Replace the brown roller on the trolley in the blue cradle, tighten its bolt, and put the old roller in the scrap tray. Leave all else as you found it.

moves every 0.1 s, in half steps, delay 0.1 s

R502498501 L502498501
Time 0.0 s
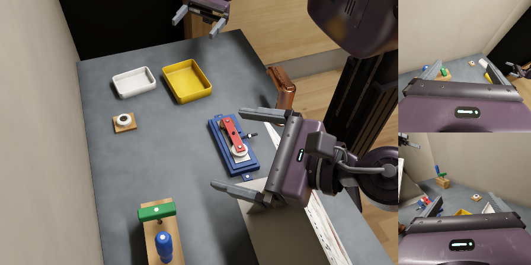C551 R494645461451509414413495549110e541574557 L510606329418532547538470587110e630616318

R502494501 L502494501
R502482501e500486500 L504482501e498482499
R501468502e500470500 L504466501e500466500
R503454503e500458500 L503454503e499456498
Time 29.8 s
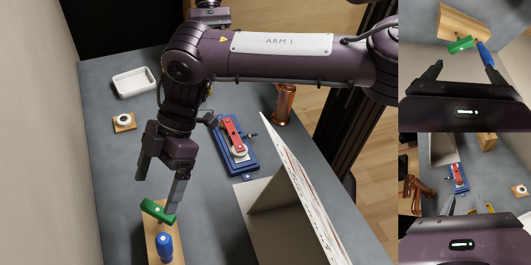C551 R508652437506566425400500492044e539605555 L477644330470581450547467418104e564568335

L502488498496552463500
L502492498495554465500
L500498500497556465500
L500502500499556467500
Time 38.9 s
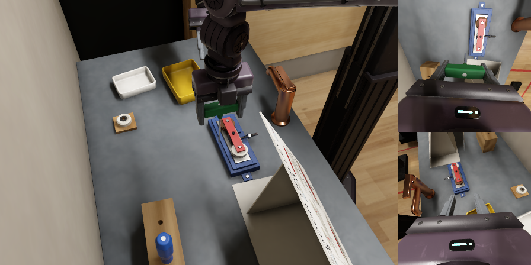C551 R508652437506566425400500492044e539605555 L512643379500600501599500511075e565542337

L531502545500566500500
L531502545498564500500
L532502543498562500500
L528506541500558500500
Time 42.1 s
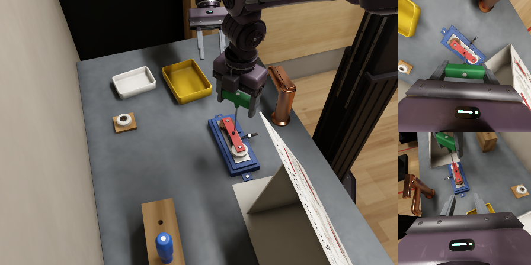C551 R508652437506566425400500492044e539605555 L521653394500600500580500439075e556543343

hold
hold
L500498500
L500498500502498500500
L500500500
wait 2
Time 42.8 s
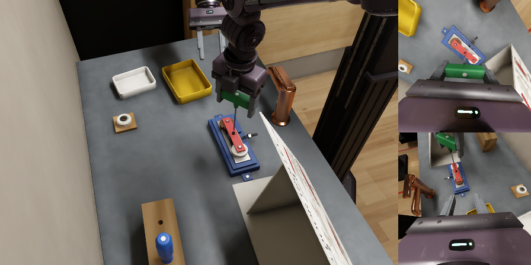C551 R508652437506566425400500492044e539605555 L520654394500600501580500440075e557544342

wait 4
L504500501
L504502501
L502504498
L500506498498502502500
L502506500
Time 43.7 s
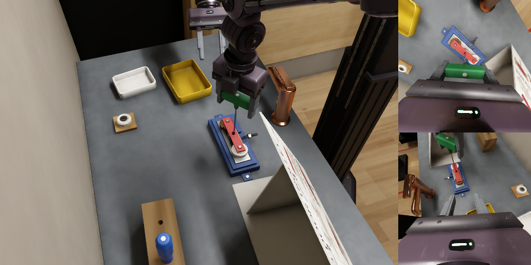C551 R508652437506566425400500492044e539605555 L521655393500600500580500440075e556544343

L504506501500500500500
L504506501
hold
L502506500
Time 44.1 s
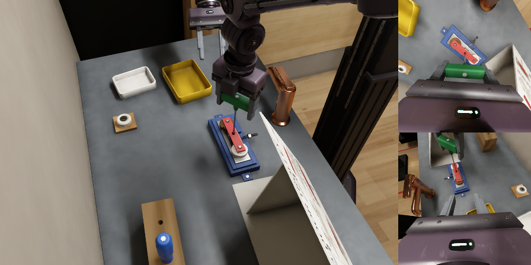C551 R508652437506566425400500492044e539605555 L520655394500600500580500440075e556544343

hold
hold
L504504499500492500500
L504502499500478500500
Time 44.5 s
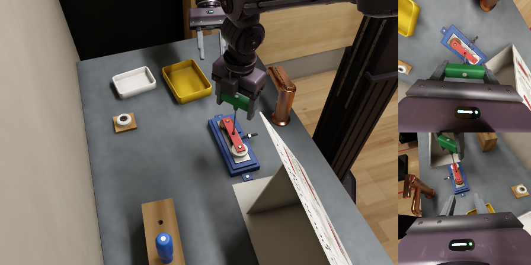C551 R508652437506566425400500492044e539605555 L520655394500600500580500440075e556545343

L504502499502444500500
L505502497502412500500e511536483
L505502497500398500500
L506502499500394500500
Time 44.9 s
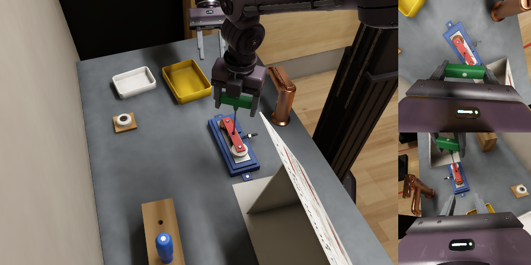C551 R508652437506566425400500492044e539605555 L521655393500600500599500485075e558550340

L506502501500392502500
L504502501500392502500
L502502500502394500500
L502502500502394500500e503512496
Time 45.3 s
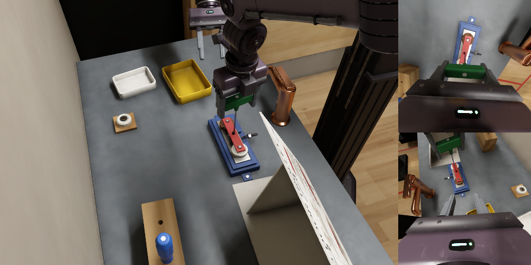C551 R508652437506566425400500492044e539605555 L521655393500600500580500560075e559555338

L502502500500392502500e500506498
L502502500500392502500
L502502498500392502500e503510496
L504502499500398500500
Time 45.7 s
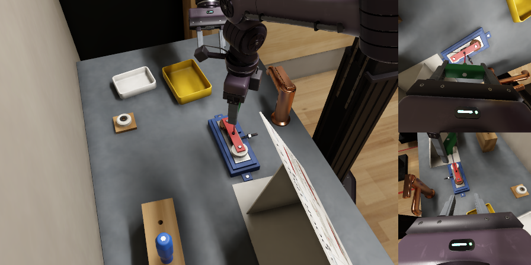C551 R508652437506566425400500492044e539605555 L521655394500600500512500599075e559556338

L504502499500426500500
L504504501500458500500
L502504500500480500500
hold
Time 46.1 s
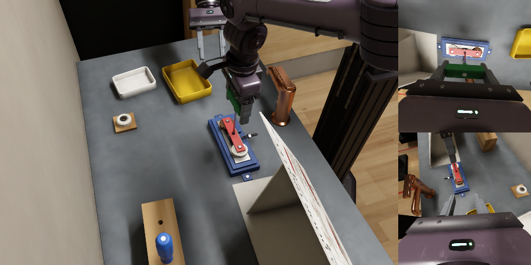C551 R508652437506566425400500492044e539605555 L522655393500600500465500594075e560558337

hold
L502504500500494500500
L504502501500480500500
L504502501500446500500
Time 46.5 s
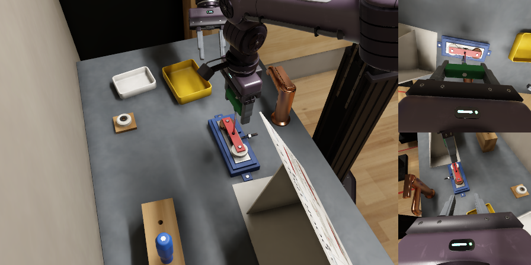C551 R508652437506566425400500492044e539605555 L522655394500600500460500592075e560558337

L504502501502412500500
L504502501502396500500e503514496
L504502503500394500500
Re498502498 L503502505500394500500e493496505
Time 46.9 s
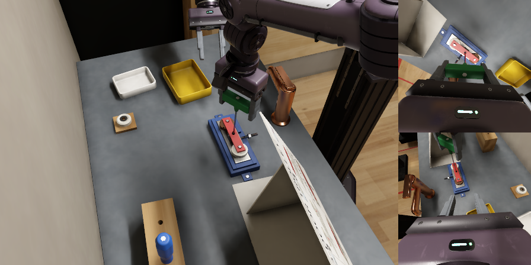C551 R508652437506566425400500492044e539605555 L522655394500600500413500549075e560561337

L501500506500394500500
L499500504502394500500e493504503
L499500504502394500500e496504501
Re498502498 L498500500504394501500e495494503
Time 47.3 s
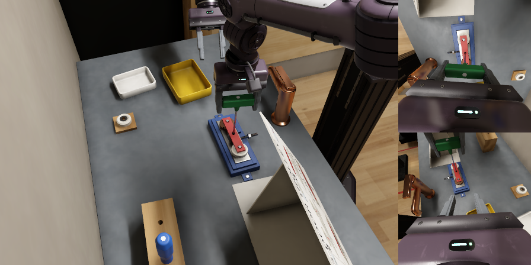C551 R508652437506566425400500492044e539605555 L521656394499600499402499481075e559561338

L498500500502394500500
L500500498502394500500e500508498
L503500496502400500500
L502500498500428500500
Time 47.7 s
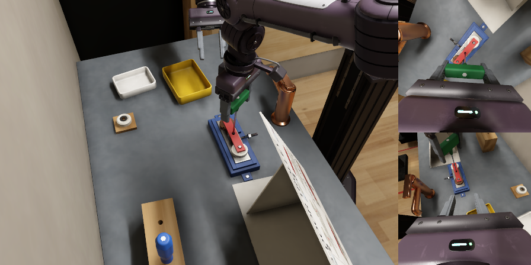C551 R508652437506566425400500492044e539605555 L521656394500600500446500416075e560561337

L504500501500458500500
L504502503500482500500
hold
hold
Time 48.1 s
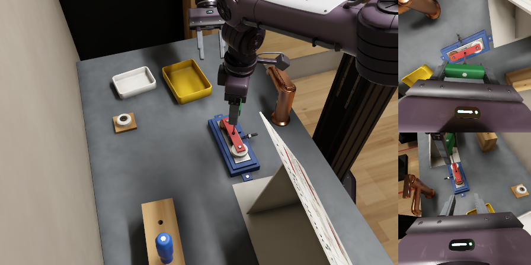C551 R508652437506566425400500492044e539605555 L521656394499600500481500402075e560563337

hold
L502502500500486500500
L502504500500468500500
L502504498502438500500e502506498
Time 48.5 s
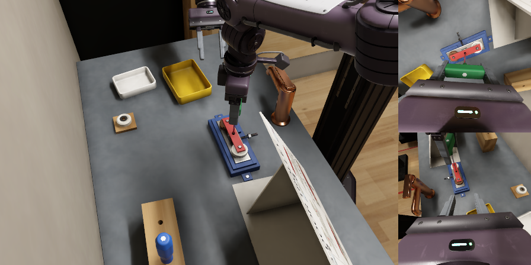C551 R508652437506566425400500492044e539605555 L521656394499600500485500401075e560563337

L502504498502416500500
L502504498500440500500
L502504500500478500500
hold
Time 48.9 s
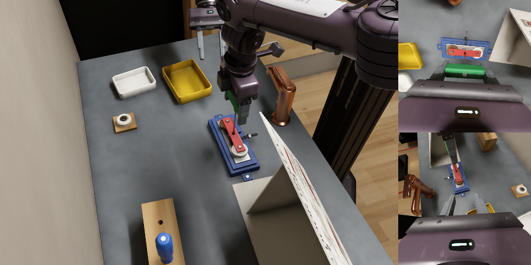C551 R508652437506566425400500492044e539605555 L520656394499600500533500406075e561564337

hold
L502500500500510500500
L502496500500522500500
L502496500500534500500
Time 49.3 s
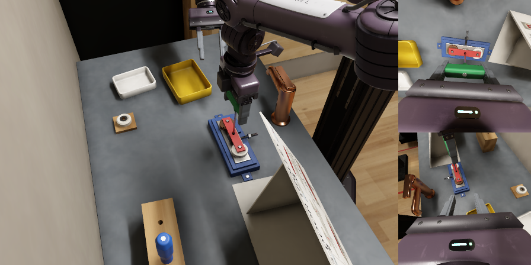C551 R508652437506566425400500492044e539605555 L520656394500600500529500404075e560564337

L504496501500546500500e496482501
L504498503500572500500e491466505
L504498503498598500500
L504498503498608500500e491480507
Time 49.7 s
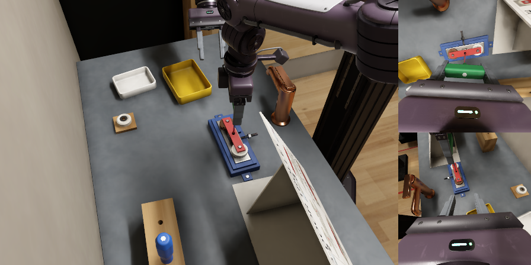C551 R508652437506566425400500492044e539606555 L521656394499600500484500401075e559559338

L504498501498608498500
L504498501500610500500e493480507
L504498501500610500500
L504498501500610500500
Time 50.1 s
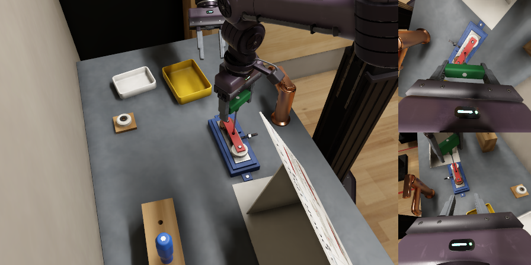C551 R508652437506566425400500492044e539605555 L521656394500600500416500446075e558555339

L504498499500610500500
L504498499500610500500
L504498499498610500500
L504498501498610500500
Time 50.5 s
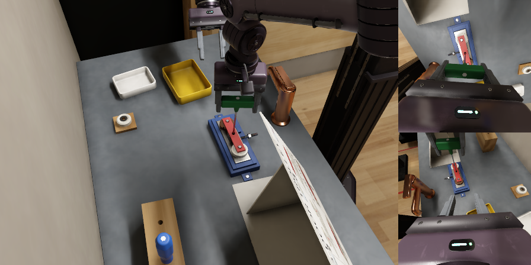C551 R508652437506566425400500492044e539605555 L521656394500600500401500515075e558554339

L504498499500610500500
L502498498500610500500e495482507
L502498498500610500500
L502498498500610500500
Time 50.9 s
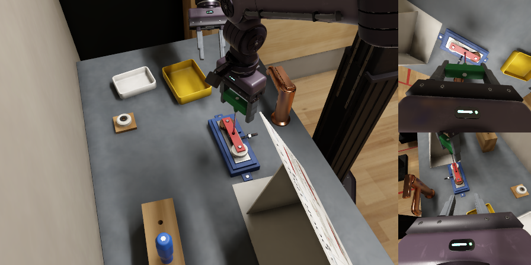C551 R508652437506566425400500492044e539605555 L521656393500600500445500583075e558550340

L502498498500610500500
L502498500500610500500e500508498
L502498500500610500500
L500500500500610500500
